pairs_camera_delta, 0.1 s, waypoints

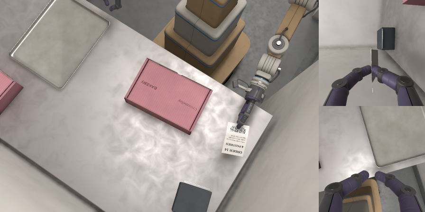R -188 -380 1291, -26 43 86, -62 -76 19, 10, tips 0 -13 146, 0 13 146. L 279 66 1201, -44 90 -2, 3 4 100, 0, tips 0 6 145, 0 -6 146. Base. Camera 1360, -1 -22 -98

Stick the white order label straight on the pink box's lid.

R: position x=+0 y=+0 z=+0 grip=+1 thumb thumb_x=+0 thumb_y=+0 thumb_z=+0 index index_x=+0 index_y=+0 index_z=+0 | L: position x=-127 y=-55 z=+8 rotation rx=-0.7 ry=+3.0 rz=+13.6 thumb thumb_x=+0 thumb_y=-10 thumb_z=-6 index index_x=+0 index_y=+17 index_z=-9 | base forward=+0 left=+0 turn_left=+0.0
